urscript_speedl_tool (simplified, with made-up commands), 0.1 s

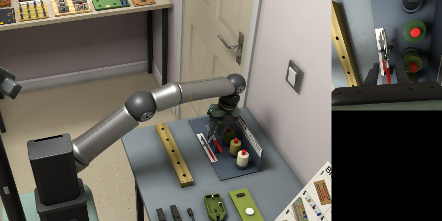R 203 1162 1285, -22 97 -7, 93 24 29, 36. Base. Camera 1241, 1 63 77, 100 -1 0

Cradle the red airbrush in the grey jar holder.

speedl(in_tool([0.031, -0.028, -0.023, -0.68, -0.01, -0.01]), a=5)
rq_move(148)
set_base([0.000, 0.000, 0.00])
